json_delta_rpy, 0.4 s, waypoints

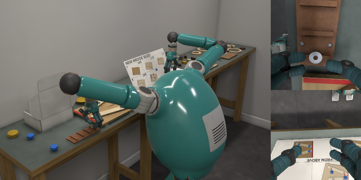R 318 -398 168, 0 0 -100, 0 100 0, 49, tips 0 -34 146, 12 32 147, -12 32 147. L 383 254 29, -1 0 -100, 100 -1 -1, 31, tips 0 24 130, 12 -23 131, -12 -24 131. Base. Camera -727 1209 865, 59 -70 -40, -76 -64 0

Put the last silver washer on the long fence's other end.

{"right": {"position": {"x": -0.1, "y": 0.0, "z": 0.0}, "thumb": {"thumb_x": 0.0, "thumb_y": 0.4, "thumb_z": 0.1}, "index": {"index_x": 0.0, "index_y": 0.4, "index_z": 0.1}, "middle": {"middle_x": 0.0, "middle_y": 0.4, "middle_z": 0.1}}, "left": {"position": {"x": 0.4, "y": 0.6, "z": -13.7}, "thumb": {"thumb_x": 0.0, "thumb_y": 0.2, "thumb_z": 0.0}, "index": {"index_x": 0.0, "index_y": -0.1, "index_z": -0.1}, "middle": {"middle_x": 0.0, "middle_y": 0.6, "middle_z": -0.1}}, "base": {"forward": -0.1, "left": -0.2, "turn_left": 0.0}}
